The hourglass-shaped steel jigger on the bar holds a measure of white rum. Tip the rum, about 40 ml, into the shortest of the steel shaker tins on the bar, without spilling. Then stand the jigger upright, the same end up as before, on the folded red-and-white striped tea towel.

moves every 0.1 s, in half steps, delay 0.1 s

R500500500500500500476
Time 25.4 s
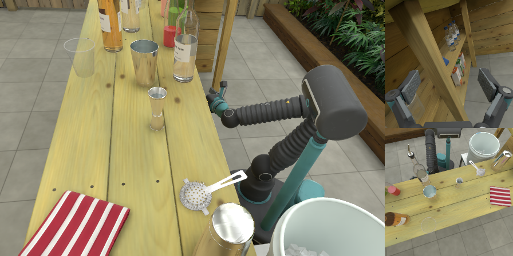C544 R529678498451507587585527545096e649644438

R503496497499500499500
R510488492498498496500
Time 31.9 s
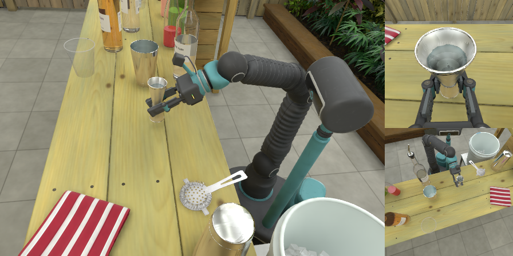C544 R487613389415548479476500597026e613626443

R500458500e500458500
R500458500e500458500
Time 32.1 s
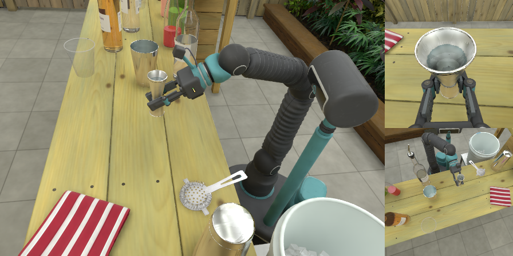C544 R487609389415548479476500597026e613622443

R500464500e501458501
R501474501e506460503
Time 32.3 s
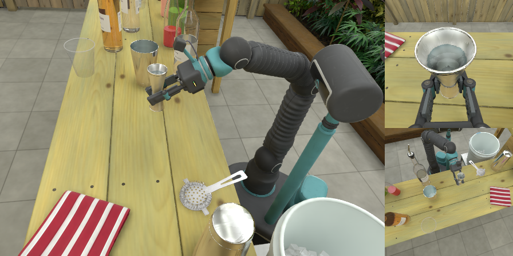C544 R487605389415548479476500597026e613617443

hold
hold
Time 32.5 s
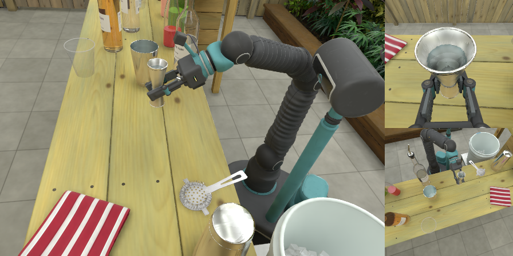C544 R487603389415548479476500597026e613615444

hold
hold
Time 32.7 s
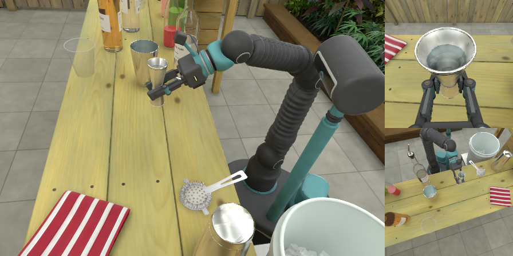C544 R487603389415548479476500597026e613614444

hold
R497498503500502500500
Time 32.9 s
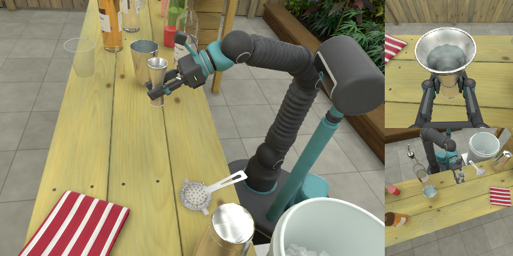C544 R487603389415548479476500597026e613615444

R495500506500506500500
R488500513500510500500
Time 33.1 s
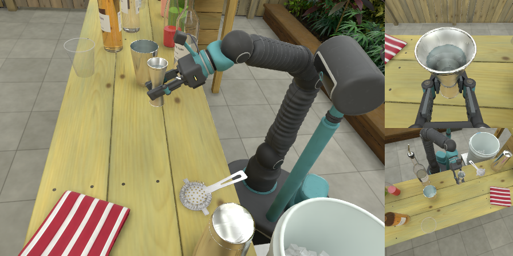C544 R487602389415548480477500597026e613615443

R483502519500514500500
R476504527500520500500
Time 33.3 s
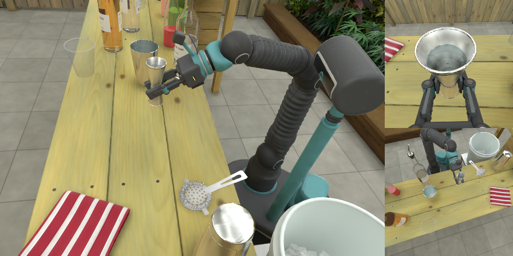C544 R485603391414548483481500598026e612615443

R469504531500524500500
R466504534500526500500
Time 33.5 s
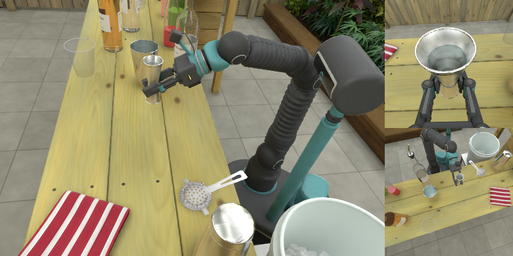C544 R482603394413548490489500599026e609615441

R468504536500528500500
R469506534500528500500
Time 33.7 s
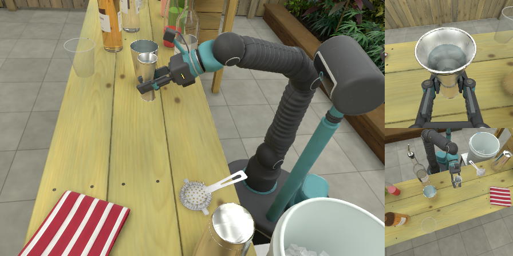C544 R479604397412548498499501600026e606615440

R469508534501526501500
R469508534501526501500
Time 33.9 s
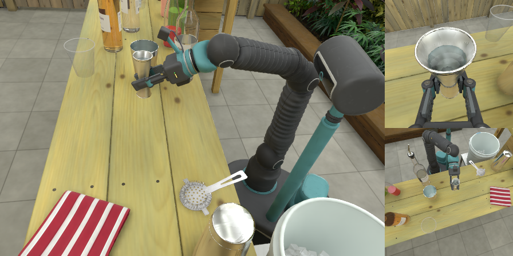C544 R475605401413548507509501600026e603615438

R469506534500526500500
R470508533500528500500
